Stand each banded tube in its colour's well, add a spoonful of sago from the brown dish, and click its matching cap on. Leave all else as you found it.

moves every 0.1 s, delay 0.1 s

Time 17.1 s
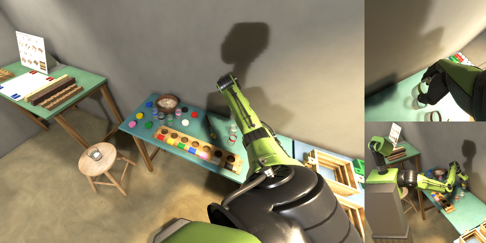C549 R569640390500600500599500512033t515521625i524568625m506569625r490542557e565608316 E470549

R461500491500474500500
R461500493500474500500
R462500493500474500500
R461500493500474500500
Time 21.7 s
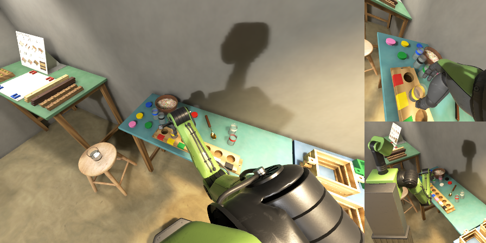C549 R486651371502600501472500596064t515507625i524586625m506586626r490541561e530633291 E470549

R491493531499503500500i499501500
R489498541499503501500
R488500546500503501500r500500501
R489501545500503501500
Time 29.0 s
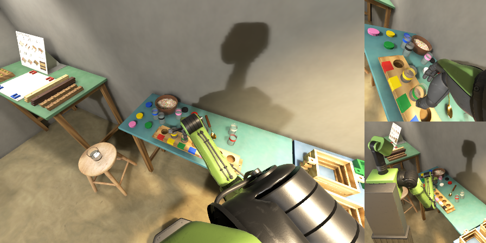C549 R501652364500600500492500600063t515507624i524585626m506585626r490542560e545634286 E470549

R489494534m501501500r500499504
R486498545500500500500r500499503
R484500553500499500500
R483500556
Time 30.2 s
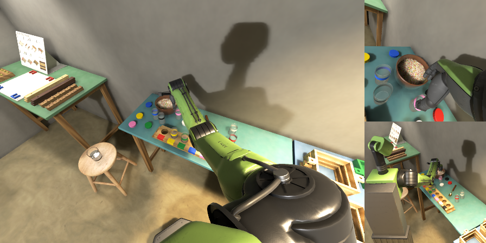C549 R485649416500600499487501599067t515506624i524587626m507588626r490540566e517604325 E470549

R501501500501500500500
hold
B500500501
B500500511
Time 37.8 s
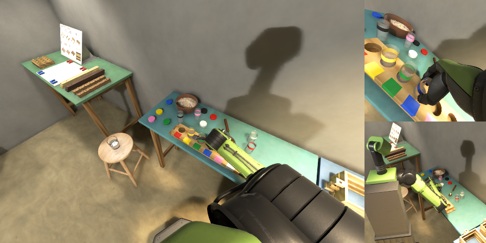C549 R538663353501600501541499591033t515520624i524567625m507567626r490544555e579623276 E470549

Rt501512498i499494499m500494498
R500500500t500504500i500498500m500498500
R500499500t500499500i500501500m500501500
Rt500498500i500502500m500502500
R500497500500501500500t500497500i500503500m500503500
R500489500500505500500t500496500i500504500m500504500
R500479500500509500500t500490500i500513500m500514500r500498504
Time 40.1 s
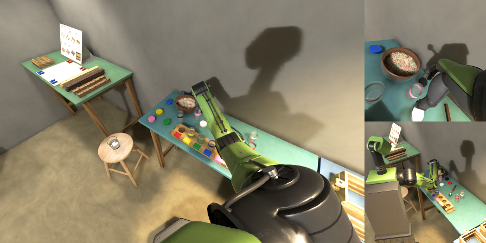C549 R523649410500600499531501595066t515506625i524587626m507588625r490540566e541613319 E470549

hold
R501501500
R501501500500500500500
R500500500
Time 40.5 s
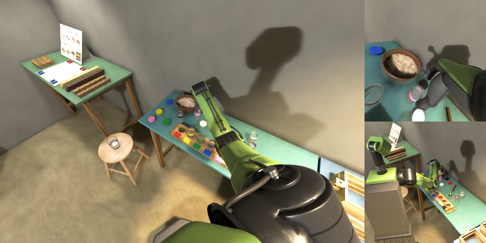C549 R523649412500600500530500595066t515506625i524587626m507588625r490540566e541613319 E470549

R500501500t500503500i499496500m499496500
R500508500500499500500m499495500
R501517500t500503500i500496500m500495500
R501525500500498500500t500503500i500496500m500495500
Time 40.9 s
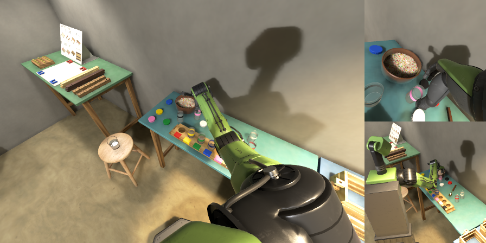C549 R523653412500600500529500596060t515509625i523583626m506583625r490540566e541613319 E470549

R500529500500497500500t500503500i500495500m500495500
R500526500500497500500t500503500i500495500m500495500
R500520500500498500500t500503500i500495500m500495500
R500511499t500504500i500495500m500495500
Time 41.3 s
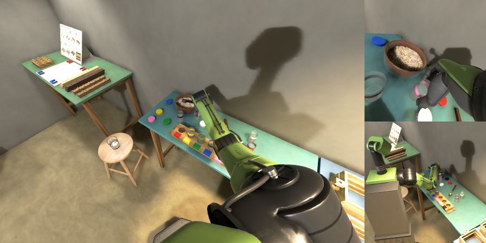C549 R523663412500600500526500597051t515512625i524578626m506578625r490540566e540614318 E470549

R499504499501499500500t500504500i500495500m500495500
Rt500504500i500494500m500495500
R500500500500500500500t500505500i500494500m500495500
Rt500505500i500494500m500495500
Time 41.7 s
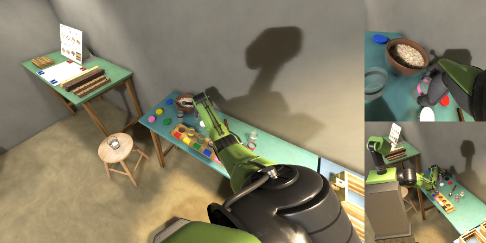C549 R523665412500600500525500597040t515516625i524571626m506572625r490540566e540615317 E470549

Rt500505500i500494500m500495500
Rt500500499i500499500m500495500
Rt500505499i500497499m500499499
Rt501513498i499494498m500497498r500500499
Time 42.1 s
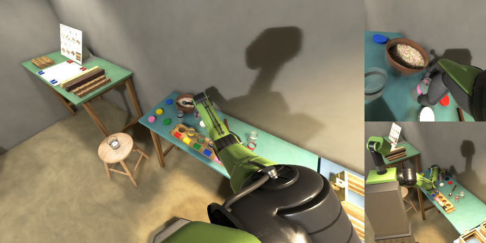C549 R523665412500600500525500597036t515517625i524568626m506567626r490540566e540615317 E470549

Rt501520496i499491497m500494497r500500497
R500498500t501516497i499493498m500494498
R500488500500501500500i499492498r500500497
R499476498500502500500r500500497
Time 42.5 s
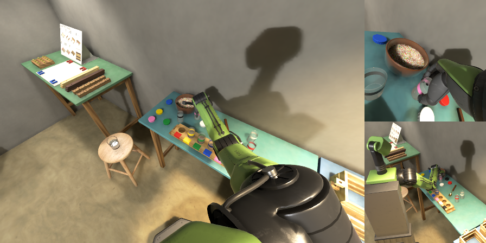C549 R523663412500600500526500597033t515520624i524568625m506568625r490540562e540615317 E470549

R497469491500503500500
R495469481500503500500r500500497
R492477469t502515497r500501497
R489488460500499500500t502517497i498490498m500493498
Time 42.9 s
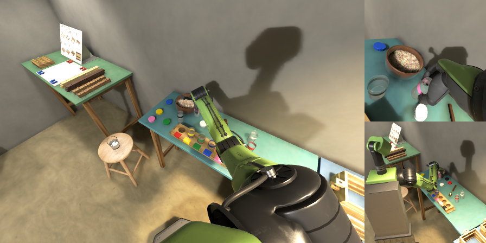C549 R522652407500600501529499596033t515520624i524568625m506568625r490540559e542616316 E470549

R489497462499498500500t502519496m500492498r500501498
R491500471499498500500i498489497m500492497r500501498
R494501484
Rr500501499
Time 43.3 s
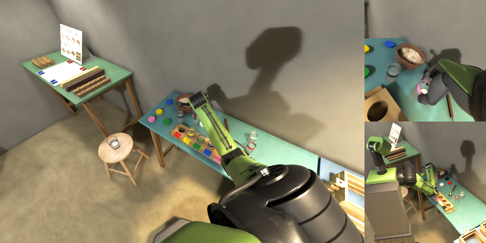C549 R518650393500600501527499596033t515520624i524567626m506567625r490542556e547622307 E470549

hold
hold
hold
hold
B500500496
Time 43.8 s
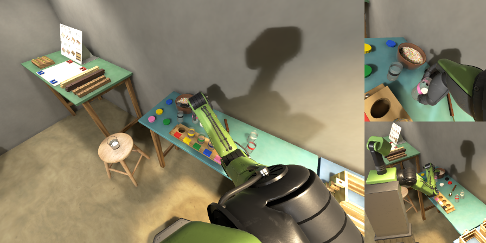C549 R518650392500600500527500596032t515520624i524567625m506567625r490543556e547623306 E470549

B500500484
B500500466
R502500499 B500500450
B500500438
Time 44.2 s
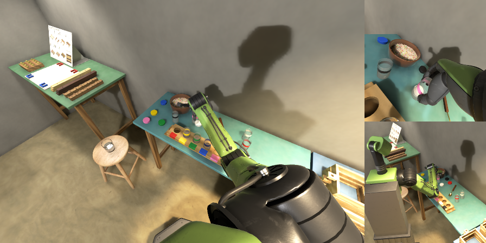C549 R518650392500600500527500596032t515520624i524567625m506567625r490543556e546623307 E470549

B500500432
R500499500 B500500432
B500500438
B500500448
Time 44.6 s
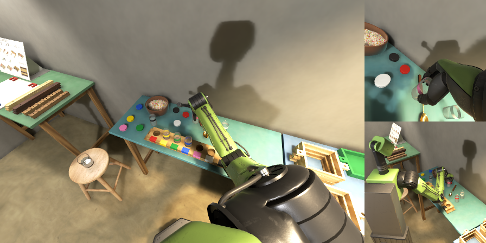C549 R518650392500600500527500596032t515520624i524567625m506567625r490543556e545623307 E470549

B500500462
R499500500 B500500479
hold
R498500500
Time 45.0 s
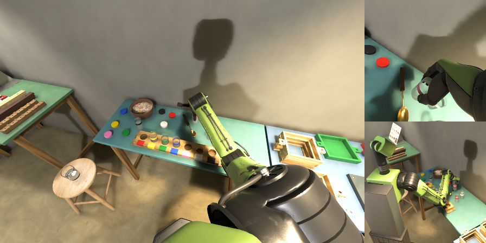C549 R518650392500600500527500596032t515520624i524567625m506567625r490543556e547623306 E470549

hold
hold
hold
R498495493
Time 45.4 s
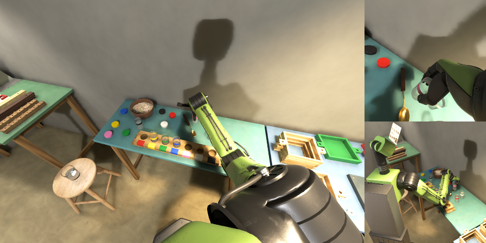C549 R518650392500600500527500596032t515520624i524567625m506567625r490543556e547623306 E470549

R495492485500499500500
R492492473500497500500
R490495462500495500500
R487498454500492500500
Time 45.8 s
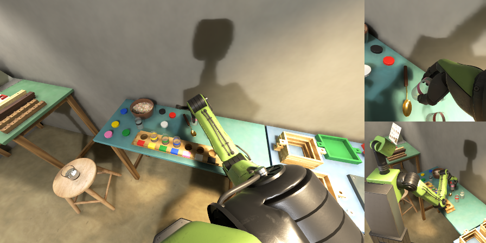C549 R516647384500600500524500597032t515520624i524567625m506567625r490543556e548625303 E470549

R485500450499489500500
R485501450499488500500
R485501453499487500500
R487501460499488500500
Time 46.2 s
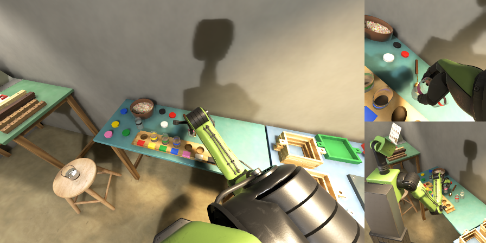C549 R510647364500600500509500600032t515520624i524567625m506567625r490543556e552631290 E470549

R490502468499490500500
R493506480499493500500
R496510491500496500500
R497508497500498500500
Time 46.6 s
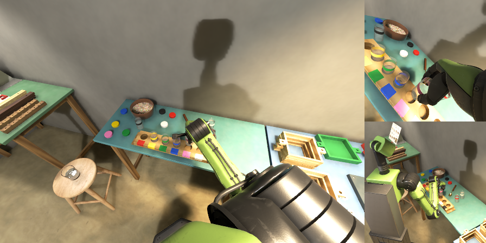C549 R507649352500600500496500600032t515520624i524567625m506567625r490543556e553634280 E470549

hold
hold
R500500500500500500500
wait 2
R500506500500501501500
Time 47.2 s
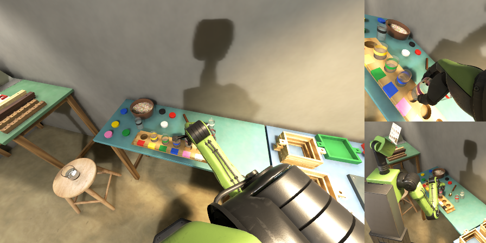C549 R507650352500600500495500600032t515520624i524567625m506567625r490543556e553634278 E470549

R500513500500501502500
R500516500501501502500
R500515500501500502500
R500515499501499501500
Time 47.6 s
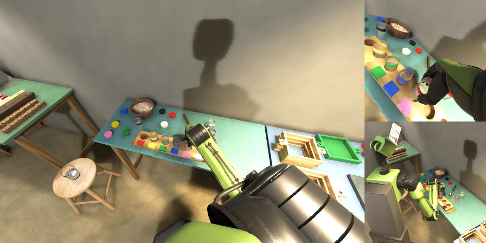C549 R507655352497600500496499600032t515520624i524567625m506567625r490543556e554635276 E470549

R500515500501498501500
R500515500500498500500
R500513500
R500508500500499500500
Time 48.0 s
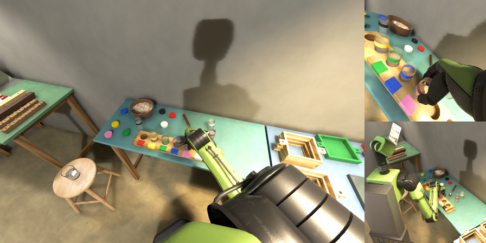C549 R507662352497600501493499600032t515520624i524567625m506567625r490543556e555635272 E470549

hold
hold
Rt501515497i499493498m500495498
Rt500505499i500497499m500498499
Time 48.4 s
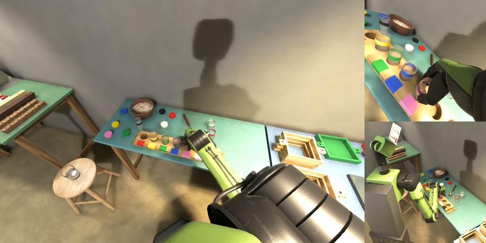C549 R507663352497600501492499600032t515520624i524567625m506567625r490543556e555635272 E470549

R500499500t500499500i500501500m500501500
R500497500t500498500i500502500m500502500
R500489500500501500500t500497500i500503500m500503500
R500480500500503500500t500496500i500504500m500504500
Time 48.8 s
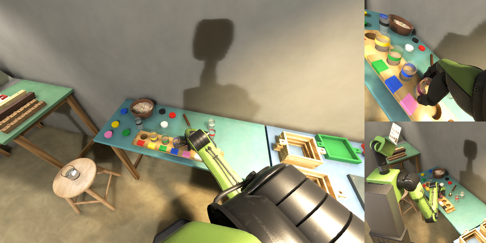C549 R507662352497600501493499600037t515518624i524569625m506569625r490543556e555635272 E470549

R500472500500504500500t500489500i500514500m500513500r500498504
R501469501500505500500t500489500i500516500m500516501r500499505
R506475506500507500500t500493500r500499505
R512485513500510499500m500506500r500499506
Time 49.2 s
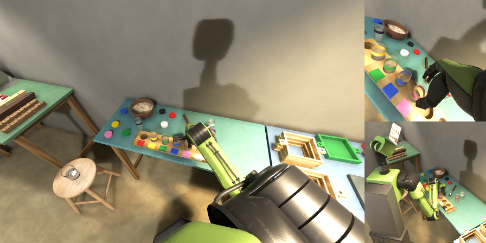C549 R507650352496600501499499600062t515507624i524584626m506584625r490541560e555634276 E470549

R521494522499515499500r500499505
R530498529499519499500
R535499535500522499500r500500502
R538499537500524499500
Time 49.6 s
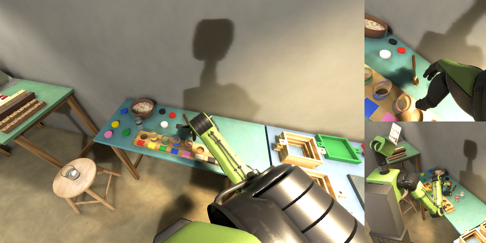C549 R517648362498600501522500597066t515506624i524587625m506587625r490540565e558631286 E470549

R540499538500525499500
R541499539500524499500
R539500538499522499500
R536500534499519499500
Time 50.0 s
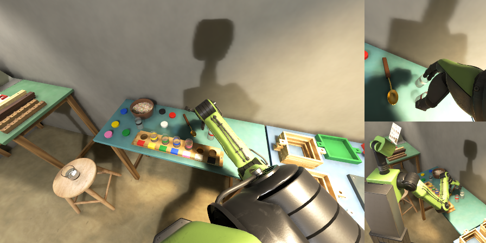C549 R535648380499600500558500581066t515506624i524587625m506587625r490540566e561622301 E470549

R528502525500513499500
R519503516501507499500
R510503507
R504501502
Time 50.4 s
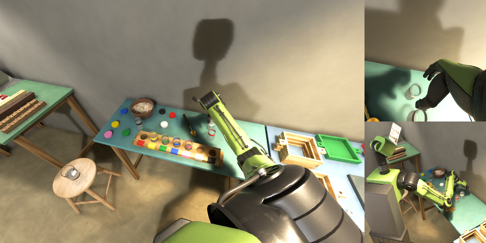C549 R543649388500600500568500573066t515506624i524587625m506587625r490540566e561619306 E470549

R501500500500500500500
hold
hold
R499507503500497500500t500505500i500495500m500495500
R498516506500494500500
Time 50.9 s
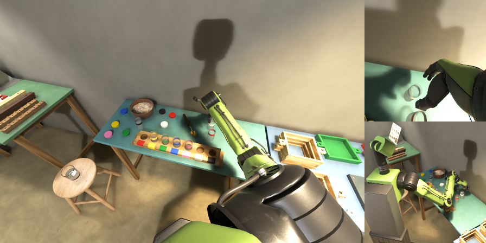C549 R543650389500600500567500574064t515507624i524586625m506586625r490540566e561618306 E470549

R498525506500492500500i500495500m500495500
R499530503500492500500t500504500i500495500m500495500
R499528500500493500500t500504500i500495500m500495500
R499521499500494500500t500504500i500495500m500495500
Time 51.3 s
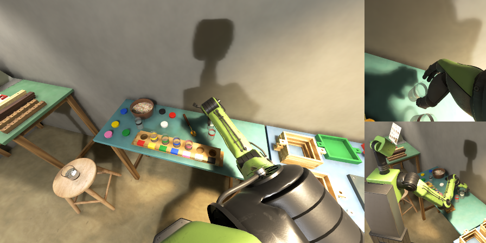C549 R543661390500600499560500580053t515512624i524580625m506580625r490540566e560620304 E470549

R500511500t500504500i500495500m500495500
R500504500t500504500i500495500m500495500
Rt500504500i500495500m500495500
Rt500504500i500495500m500495500
